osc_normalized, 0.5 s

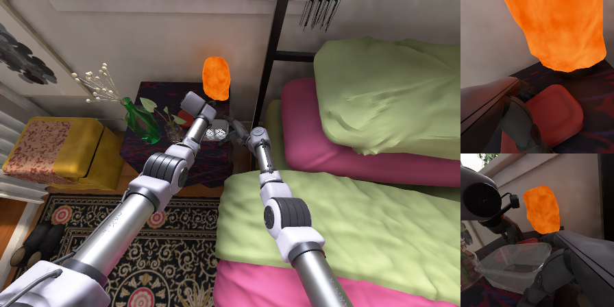R 641 152 596, -8 82 -57, 97 20 16, 96, tips 15 -9 124, 28 124 115, 5 111 125, -11 40 66, -27 37 60. L 726 294 584, 2 -3 -100, -81 -58 0, 96, tips 15 16 121, 26 -109 123, 5 -112 123, -16 -109 120, -39 -101 104. Base. Head 13 65. Camera 219 13 1320, 41 9 -91, 22 -98 0

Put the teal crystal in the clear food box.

[0.037, -0.158, 0.231, -0.217, -0.065, 0.225, -1.00, 0.000, 0.000, 0.000, 0.000, 0.000, 0.000, 0.000, 0.000, 0.000, 0.000, 0.000, 0.000, 0.000, 0.000, 0.000, 0.040, 0.027, 0.326, 0.000, 0.000, 0.000, -0.99, 0.000, 0.000, 0.000, 0.000, 0.000, 0.000, 0.000, 0.006, 0.001, 0.000, 0.000, 0.000, -0.005, -0.011, -0.005, 0.000, 0.000, 0.000, 0.000, 0.000]
